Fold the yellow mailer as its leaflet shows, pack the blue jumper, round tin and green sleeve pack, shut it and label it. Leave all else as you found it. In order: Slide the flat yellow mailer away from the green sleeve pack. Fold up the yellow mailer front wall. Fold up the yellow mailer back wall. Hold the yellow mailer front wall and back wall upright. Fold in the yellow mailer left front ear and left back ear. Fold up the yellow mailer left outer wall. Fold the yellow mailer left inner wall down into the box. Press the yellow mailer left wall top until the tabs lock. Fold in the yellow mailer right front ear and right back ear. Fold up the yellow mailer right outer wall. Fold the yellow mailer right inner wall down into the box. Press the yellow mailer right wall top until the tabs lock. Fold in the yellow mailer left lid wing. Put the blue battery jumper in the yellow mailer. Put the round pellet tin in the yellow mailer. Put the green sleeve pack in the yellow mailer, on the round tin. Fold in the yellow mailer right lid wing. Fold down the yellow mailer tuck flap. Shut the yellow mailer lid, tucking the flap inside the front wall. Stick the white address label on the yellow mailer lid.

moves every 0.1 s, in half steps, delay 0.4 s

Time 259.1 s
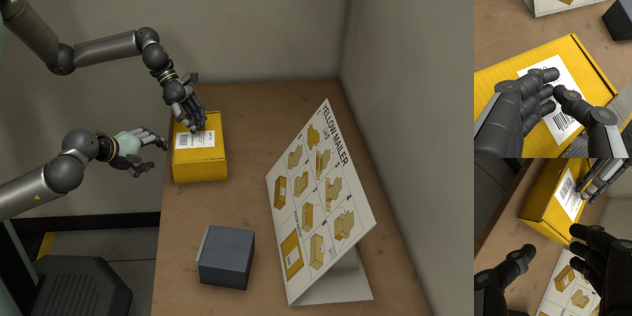C541 R443696480550562560540421548040t500470645i523528647m500528646r477528646e345689415 L467711527550565444447472420000t500509645i523498646m500494648r477498646e360680575

L502478450
L504492416t500498499m500503499
L504512439
L500526477
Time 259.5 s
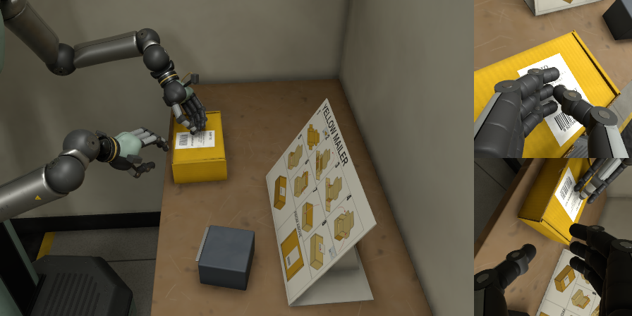C541 R443697480550562560540422547040t500470645i523528647m500528646r477528646e345689415 L467710526550566443447472420000t500509645i523498646m500494647r477499645e360680575

L498520497
hold
L494510499
hold
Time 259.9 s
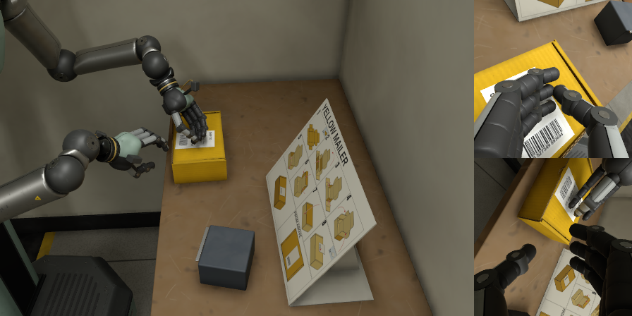C541 R443697480550562560540421547040t500470645i523528647m500528646r477528646e345689415 L468711514550566443447472420000t500509645i523498646m500494647r477498646e363682569

Lt500497499
hold
L493506498
L493492498
L486478498
L455478497
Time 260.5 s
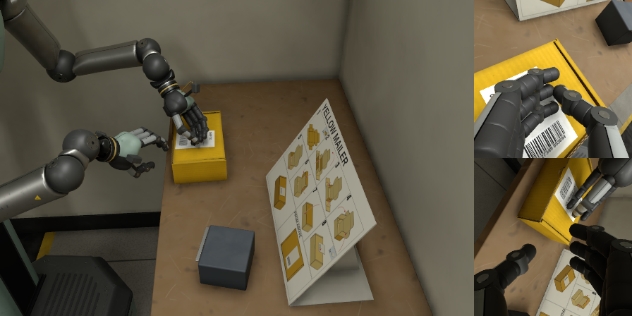C541 R443697480550562560540421547040t500470645i523528647m500528646r477528646e345689415 L469712515550565443447472420000t500509645i523498646m500494647r477502644e362682568

L425494494e438510502
L441514495
L479526496t500498499
L499520498
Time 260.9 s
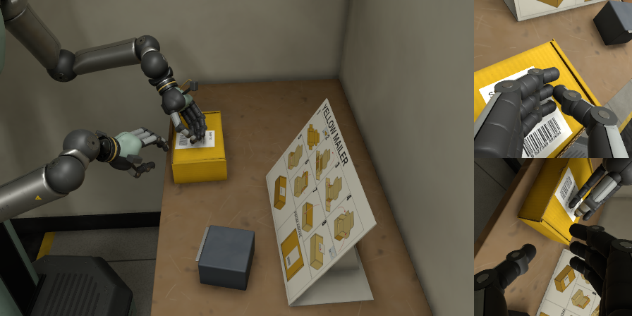C541 R444697480550562560540422547040t500470645i523528647m500528646r477528646e345689415 L467709514550566443447472420000t500508645i523498646m500494648r477498646e362682569

L500506497
L498490497
L495476504
L494478545t500497499
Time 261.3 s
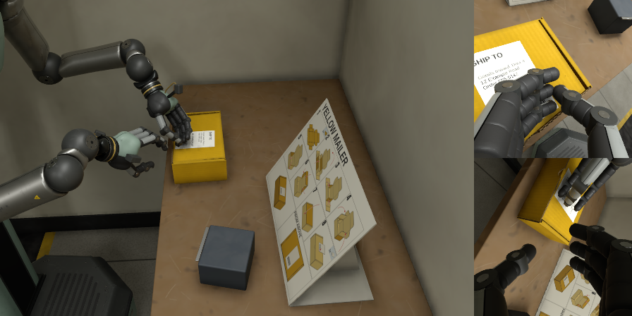C541 R443696480550562560540421547040t500470645i523528647m500528646r477528646e345689415 L457712514550565443447472420000t500508645i523498646m500494648r477500645e351684568

L491494580
L493514560
L497526520
L499522498t500498499
